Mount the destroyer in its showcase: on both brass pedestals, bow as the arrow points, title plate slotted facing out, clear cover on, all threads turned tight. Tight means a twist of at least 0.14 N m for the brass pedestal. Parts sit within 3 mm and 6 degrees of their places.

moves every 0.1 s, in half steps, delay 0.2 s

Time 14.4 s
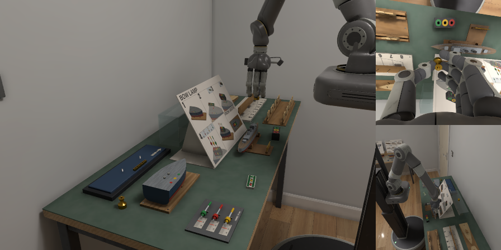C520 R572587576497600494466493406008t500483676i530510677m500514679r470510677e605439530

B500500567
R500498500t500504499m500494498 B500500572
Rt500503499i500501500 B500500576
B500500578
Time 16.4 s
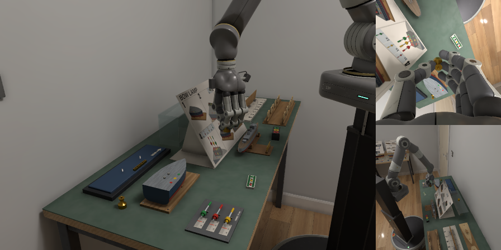C520 R529587482503600494552493415009t500483676i530510677m500514679r470510677e585439479

R494502498 B538500499
B542500499
R498500499501502498500 B536500500
Rt500503499 B522500500
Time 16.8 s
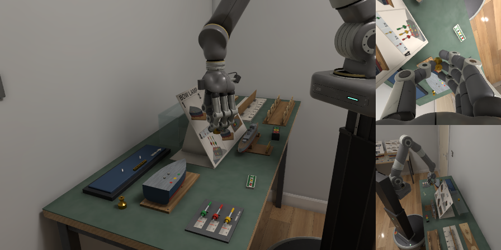C520 R515588477503600494552493415008t500483676i530510677m500514679r470509677e572439474

Rt500502499r500501500
Rm500495498
Ri500501500
hold
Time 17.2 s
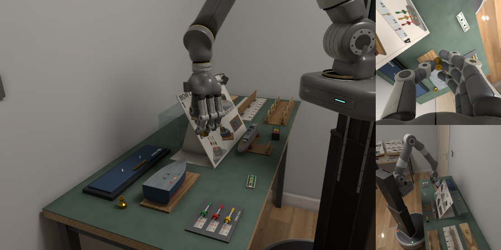C520 R510587475504600494551493414009t500483676i530510677m500514679r470510677e566439472

Rt500503499m500494498
Rt500504499i500499500r500499500
hold
hold
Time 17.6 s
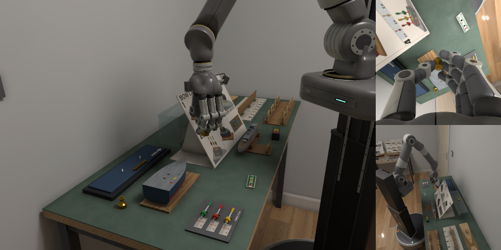C520 R510587475504600494551493414008t500483676i530510677m500514679r470510677e567439472

R500500500
Rt500503499
R497488503500498500500t500502499i500501500m500495498r500501500
R488468504500494500500
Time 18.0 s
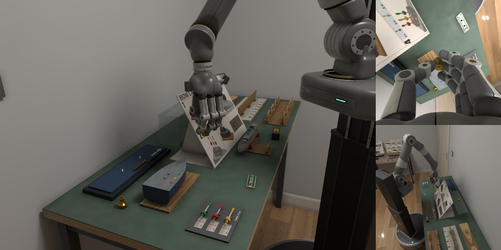C520 R510587475503600494551493414008t500483676i530509677m500514679r470509677e567439472

R465464515500490500500
R431480533500484500500
R406500545500478500500t500503499
R396516550500476500500t500504499i500499500m500494498r500499500
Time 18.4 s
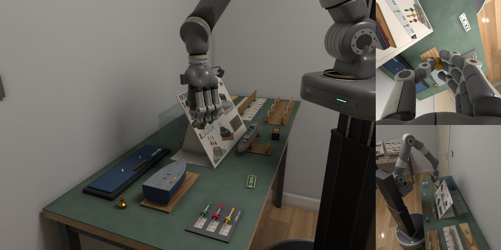C520 R502581479504600494558493419009t500482676i530510677m500514679r470510677e566440474

R396522550500476500500
R398526549500476500500e428566543
R399532547501474503500e436572567
R401540548501476503500t500503499m500495498e442582581
